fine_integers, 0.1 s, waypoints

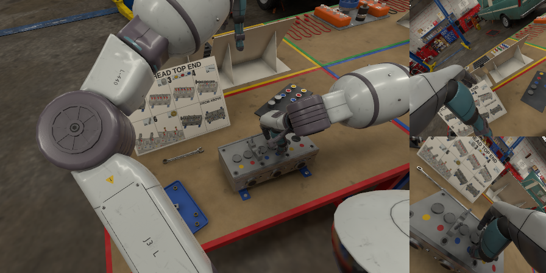R 610 -91 126, 1 -16 -99, 100 6 0, 31, tips 22 23 153, 21 95 154, 9 54 87. L 804 -16 438, 0 0 -100, -100 0 0, 119, tips 22 14 152, 30 -130 154, 6 -130 154. Base. Camera 169 248 752, 66 -16 -73, -32 -94 -9
60978,-9070,12596,20766,22006,-1672,3068,2170,2319,15299,2135,9461,15449,904,5393,8737,80425,-1641,43790,-22215,22213,3,11900,2153,1356,15193,2991,-12963,15359,581,-13016,15447,0,0,0

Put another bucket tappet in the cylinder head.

61281,-9026,13389,20768,22005,-1677,3156,2170,2419,15299,2115,10024,15446,805,5415,9195,80436,-1643,43783,-22216,22213,5,11900,2153,1356,15193,2991,-12963,15359,581,-13016,15447,7,25,1
